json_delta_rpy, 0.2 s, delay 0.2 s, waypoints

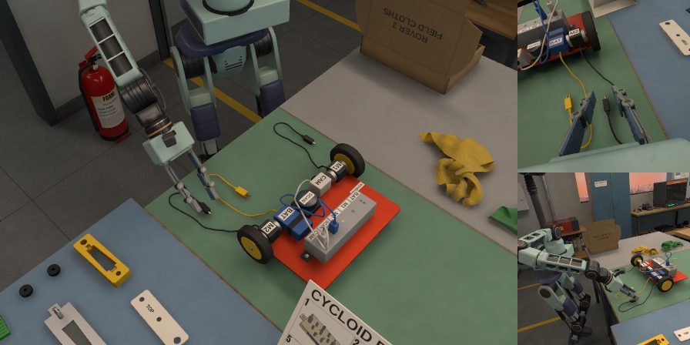R 543 -298 57, 65 22 -73, 32 -95 0, 40. Base. Camera 1275 -473 1029, -59 26 -77, 43 90 -2

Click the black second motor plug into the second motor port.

{"arm": {"position": {"x": -1.0, "y": -0.8, "z": -2.7}, "rotation": {"roll": -0.3, "pitch": 0.2, "yaw": 0.0}}, "base": {"forward": -0.4, "left": -0.2, "turn_left": 0.0}}
